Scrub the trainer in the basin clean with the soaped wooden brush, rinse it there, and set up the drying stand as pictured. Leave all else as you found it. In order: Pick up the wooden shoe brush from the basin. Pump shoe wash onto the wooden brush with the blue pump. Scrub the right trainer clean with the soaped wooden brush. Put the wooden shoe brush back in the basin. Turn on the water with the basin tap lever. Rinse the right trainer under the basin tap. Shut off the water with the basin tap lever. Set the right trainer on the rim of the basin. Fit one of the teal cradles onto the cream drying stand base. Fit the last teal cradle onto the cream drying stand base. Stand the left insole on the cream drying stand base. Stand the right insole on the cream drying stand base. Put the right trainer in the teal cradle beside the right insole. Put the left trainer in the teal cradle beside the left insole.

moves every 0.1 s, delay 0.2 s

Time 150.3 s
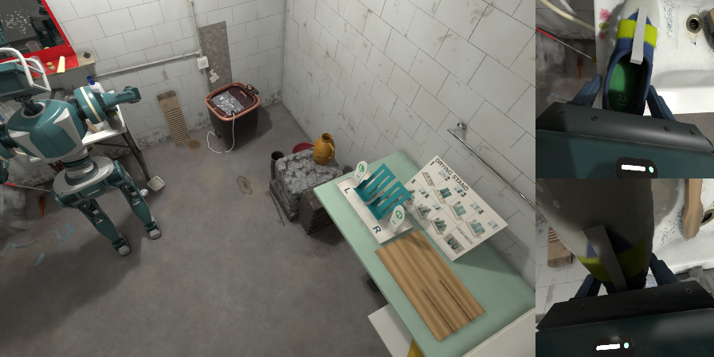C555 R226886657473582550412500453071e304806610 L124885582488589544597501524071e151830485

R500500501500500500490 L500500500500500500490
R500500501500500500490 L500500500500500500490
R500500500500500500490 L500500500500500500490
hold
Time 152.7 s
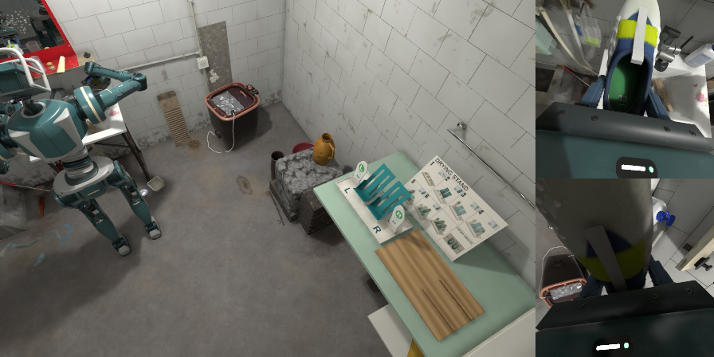C555 R236820665480582554424452544066e319785615 L135817598464565567589503545063e149826502

R488457499491531519500 L524448530510494505500
R483461497490531518500e474493511 L527452532510495504500
R477465495489530518500 L530454535510495504500
R472468493489531518500 L529458533509496504500
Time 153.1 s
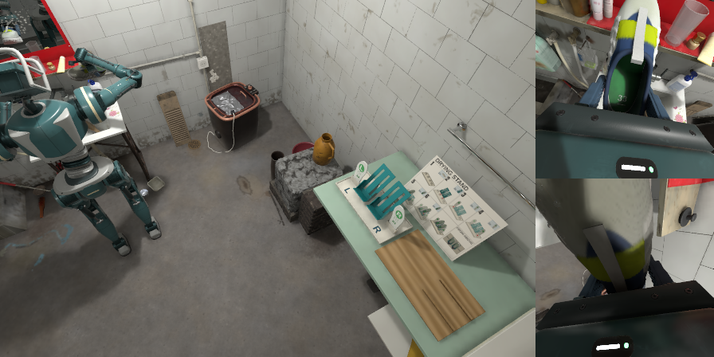C555 R231802665482584551467446577066e309782619 L145795610454553572585502553063e153820521

R465473491489531518500 L519474521505498503500
R459476489489531517500 L507491507
R453480486488530516500e450487504 L500499500501500500500
R449482485488530516500e452481501
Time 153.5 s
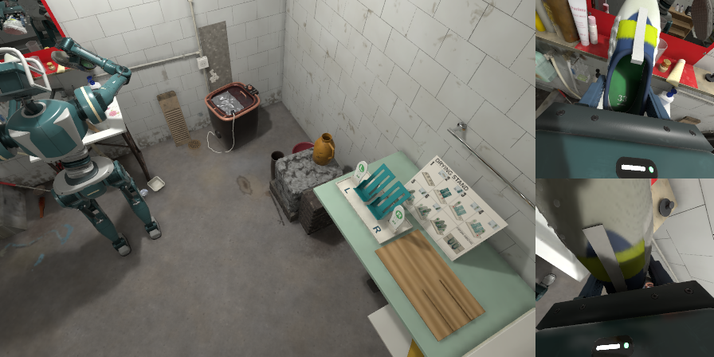C555 R220791662482587545511456589066e296780622 L153784620449545573582501557063e158814533

R446485484487531515500e451475498
R442488482487531514500e447478492
R439490481487530514500
R441492481487528513500
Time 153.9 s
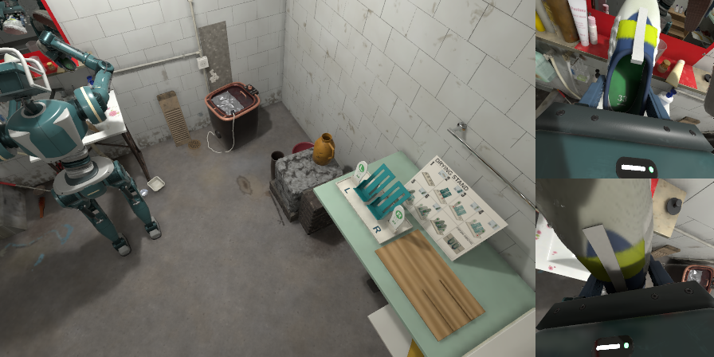C555 R195784655482592535562483576066e268771621 L153784620449545573582500557064e158814533

R462495487492518508500
R485497495497507503500
R499499501
hold
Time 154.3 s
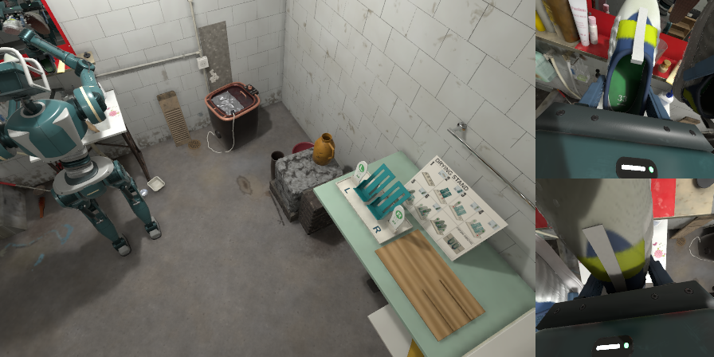C555 R178782649481594528582499558066e253766615 L152784619449545573582500557064e158814533

R500500500501500501500
hold
hold
hold
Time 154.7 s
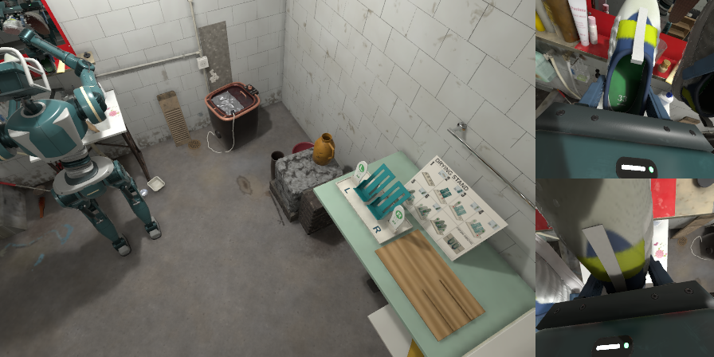C555 R178782649480594528582500557066e252766615 L153784620449545573582500557064e158814533

hold
B498499500
B495498498
B490495496
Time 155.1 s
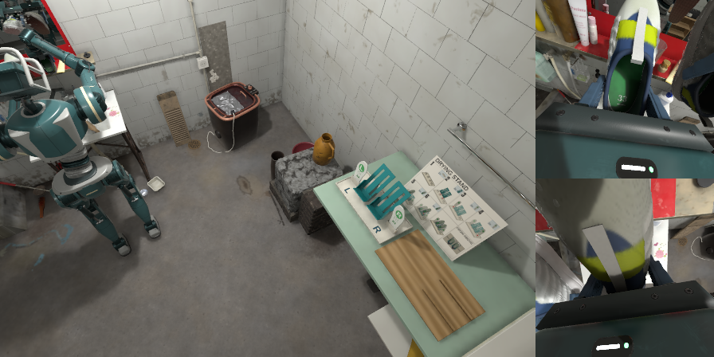C555 R178782649480594528582500557066e253767615 L153784620449545573582500557064e159814533

L501499499 B484493494
B477490493
B472488491
R501498499 B467485489
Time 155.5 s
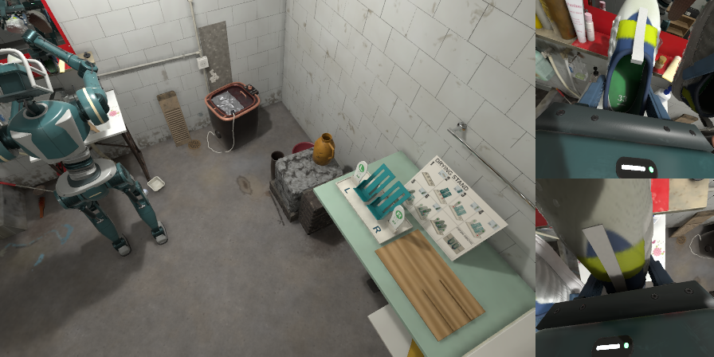C555 R185782648480594529583500556066e257767613 L158784618450545574583500556064e162814531

B462483487
B457481486
B453480485
B449478483
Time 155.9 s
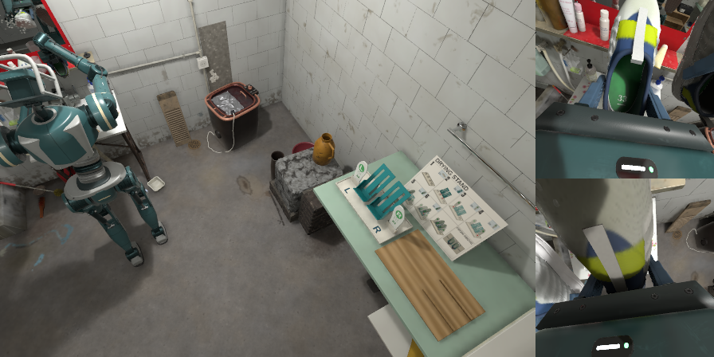C555 R203782641481594529585500553066e273767605 L176784612453545576585500553064e176814526

B445476482
B442475481
B439474480
B436473478
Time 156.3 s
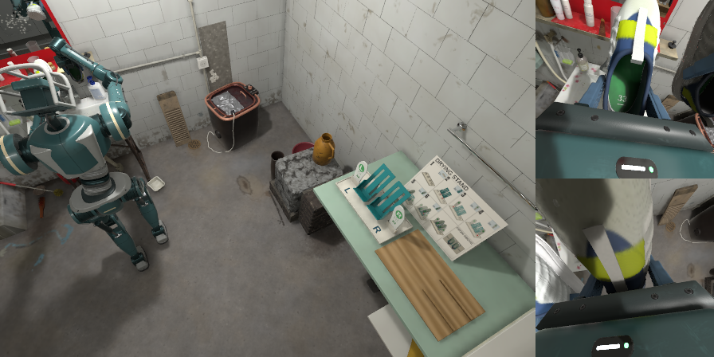C555 R234782628483594530588500548066e304767586 L205784600457545578588500548064e202814513

B434471478
B432471477
B431470477
B430470477
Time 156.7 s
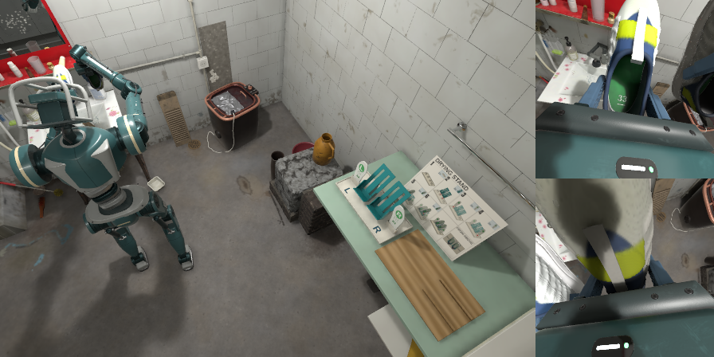C555 R267782611485594531590500543066e334767565 L236784586462545581591500542064e228814499

B430470477
B431471477
B432471477
B433471478
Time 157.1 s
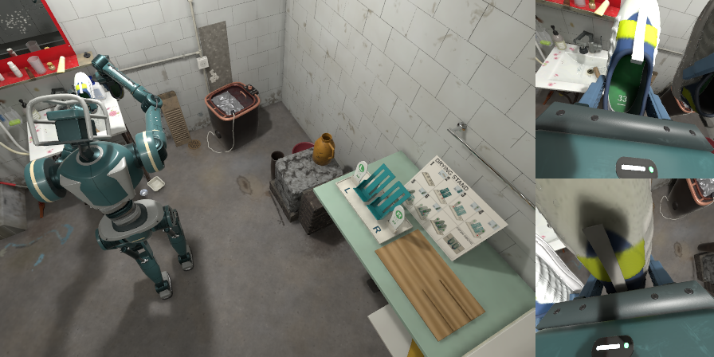C555 R297782594487594532593500537066e357767547 L265784571467545583593500537064e247814487

B434472478
B436473479
B439474480
B442475481
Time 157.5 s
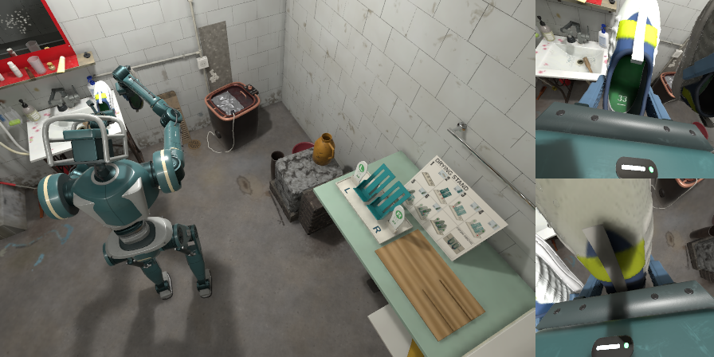C555 R328782573489594533595500531066e386767522 L294784552473545585595500530064e272814469

B446476481
B450478483
B454480485
B458481486
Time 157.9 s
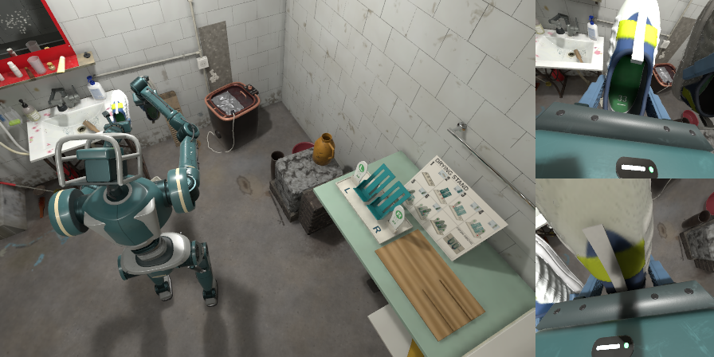C555 R356782552491594534597500525066e414767494 L321783533478545587597500524064e296814449

B463483487
B468486489
B473489491
B478491493
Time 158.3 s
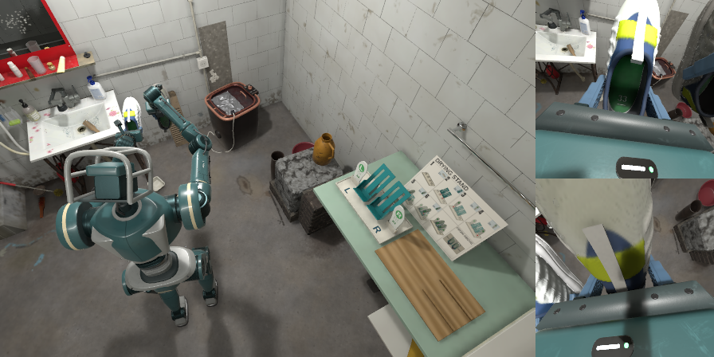C555 R371782539492594534598500522066e425767481 L336783521481545587598501521064e307814440

B484493495
B490495497
hold
B501498496
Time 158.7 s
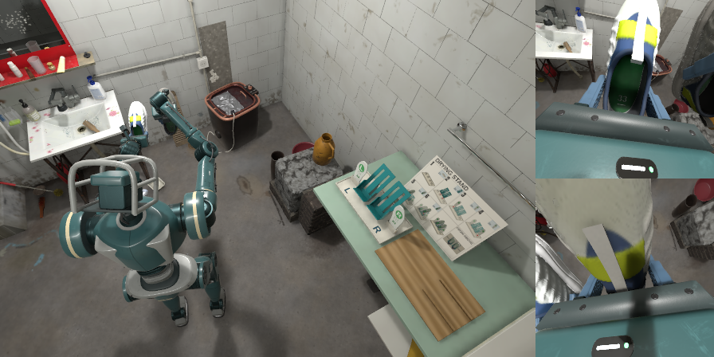C555 R379782531493594534598500520066e434767470 L344783514483545588598500519064e314814432

B505495490
B508491481
B512487473
B515484465
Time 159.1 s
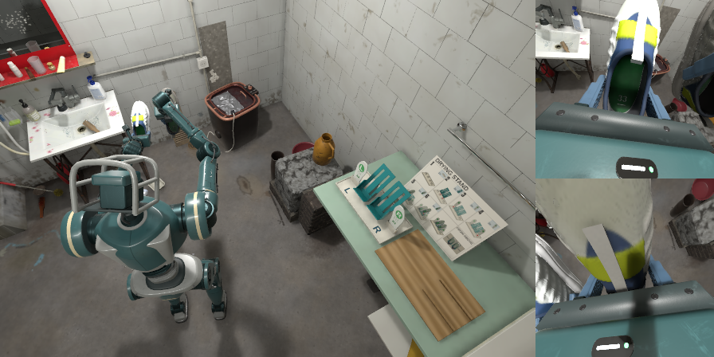C555 R383782533494594534598500518066e436767471 L347784516485545588599500517063e316814434

B518480458
B521476451
B524473444
B526470438
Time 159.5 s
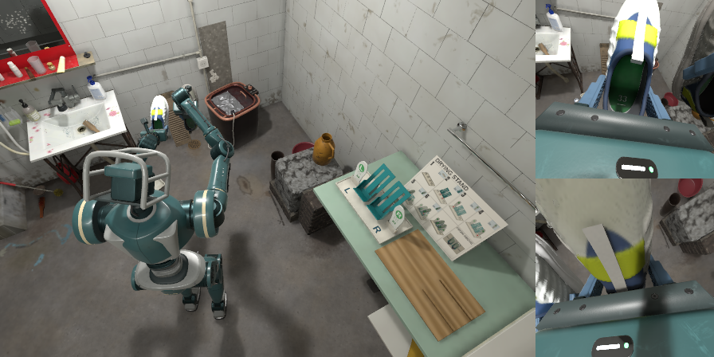C555 R407782540497594535600500507066e451767472 L370784527494545589600500506063e328814447

B528467433
B530465428
B532463424
B534461420
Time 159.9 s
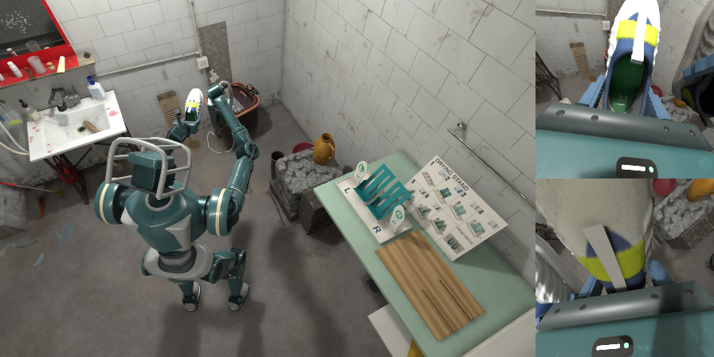C555 R456782546505594535599500486066e487767470 L417784541513545588599500485063e362814474

B534460417
B535459415
B535458415
B535458415
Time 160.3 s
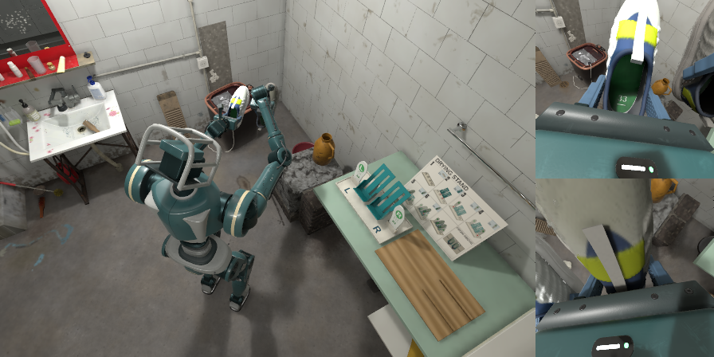C555 R511782540513594532593500462066e523767459 L472784545534545582592500462063e402814493

B535458415
B535459416
B534460419
B533462421
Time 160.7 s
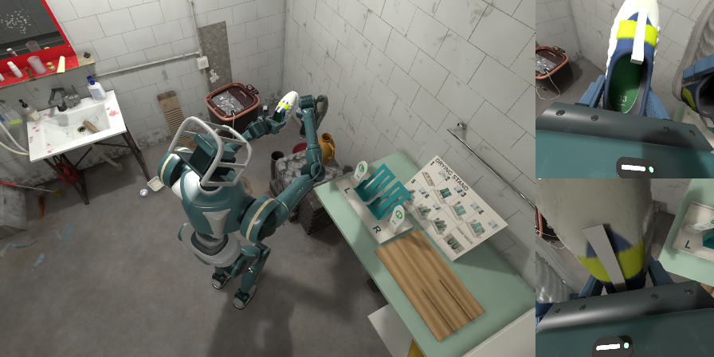C555 R565782520520594528580500440066e556767439 L528784535553545571580500440063e448814502

B531464425
B530466429
B528468435
B525471440
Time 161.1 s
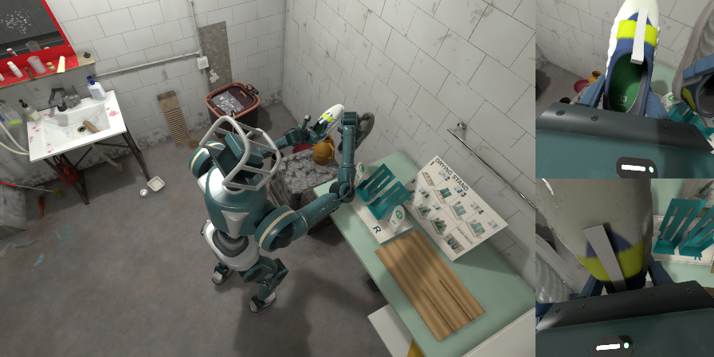C555 R607782492526594523565500424066e580767414 L575784514568545558565500424063e489814500

B523474446
B520478453
B517481460
B514485468
